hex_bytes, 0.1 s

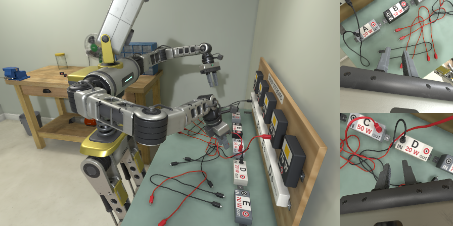R 206 498 712, 39 91 9, 37 -7 -93, 27. L 242 391 1151, 22 90 -38, -86 0 -51, 27. Base. Camera 1474, -1 44 90, 100 3 0

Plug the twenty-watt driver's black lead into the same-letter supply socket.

7E28097C78317A273DC19800800800800800800C19800800800
